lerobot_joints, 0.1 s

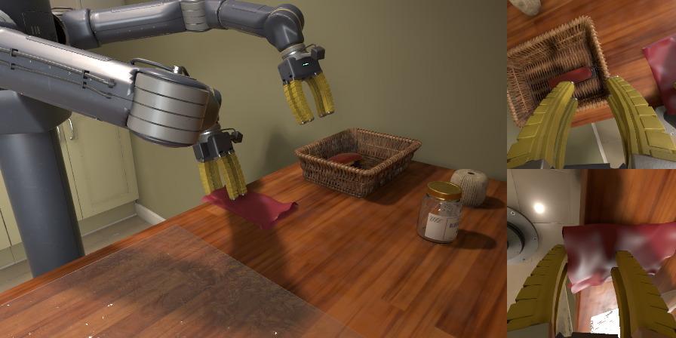R joints 77 34 -99 119 101 -120 90, 510 -189 1, 21 -27 -94, 58 -74 34, 66. L joints 99 2 -104 63 -99 65 -23, 748 -141 178, 29 -34 -90, -90 -41 -13, 46. Camera 458 -991 397, 14 92 -38, 99 -15 -1
{"right_j1.pos": 77.3, "right_j2.pos": 34.2, "right_j3.pos": -98.9, "right_j4.pos": 119.4, "right_j5.pos": 100.7, "right_j6.pos": -119.6, "right_j7.pos": 90.5, "right_grip.pos": 60, "left_j1.pos": 98.6, "left_j2.pos": 1.5, "left_j3.pos": -104.1, "left_j4.pos": 63.1, "left_j5.pos": -98.7, "left_j6.pos": 65.2, "left_j7.pos": -23.4, "left_grip.pos": 42}

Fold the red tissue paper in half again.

{"right_j1.pos": 78.2, "right_j2.pos": 34.5, "right_j3.pos": -98.8, "right_j4.pos": 119.7, "right_j5.pos": 101.6, "right_j6.pos": -119.7, "right_j7.pos": 90.3, "right_grip.pos": 35, "left_j1.pos": 98.6, "left_j2.pos": 1.5, "left_j3.pos": -104.1, "left_j4.pos": 63.1, "left_j5.pos": -98.7, "left_j6.pos": 65.2, "left_j7.pos": -23.5, "left_grip.pos": 41}
